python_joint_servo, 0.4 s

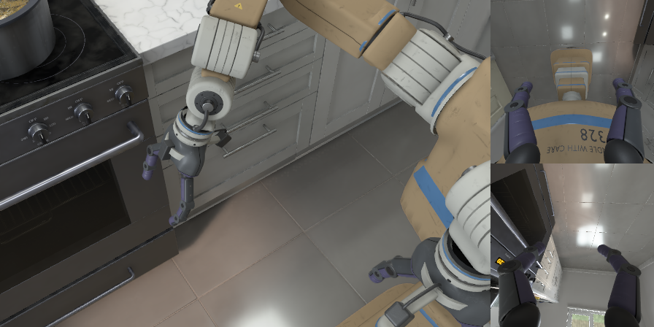R joints 139 68 -132 122 -72 -8 52, 410 -442 928, 41 -10 -90, 5 100 -8, 85, tips 0 -52 146, 0 50 147. L joints 148 -11 -100 86 -69 56 -78, 284 -16 1080, 0 0 -100, 0 -100 0, 126, tips 0 75 146, 0 -74 147. Torso joints 429. Camera 579 52 1665, -35 -50 -79, -83 56 0
right.servo_j([2.431, 1.182, -2.301, 2.127, -1.256, -0.132, 0.901])
right.gripper.move(0.085)
right.move_thumb(0.000, -0.052, 0.146)
right.move_index(0.000, 0.050, 0.147)
left.servo_j([2.591, -0.196, -1.754, 1.493, -1.209, 0.978, -1.355])
left.gripper.move(0.126)
left.move_thumb(0.000, 0.075, 0.146)
left.move_index(0.000, -0.074, 0.147)
torso.move(0.429)

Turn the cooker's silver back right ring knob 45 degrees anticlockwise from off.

right.servo_j([1.990, 1.253, -2.136, 2.050, -0.900, -0.646, 0.767])
right.gripper.move(0.075)
right.move_thumb(0.000, -0.047, 0.146)
right.move_index(0.000, 0.042, 0.147)
left.servo_j([2.594, -0.197, -1.755, 1.489, -1.211, 0.983, -1.359])
torso.move(0.428)
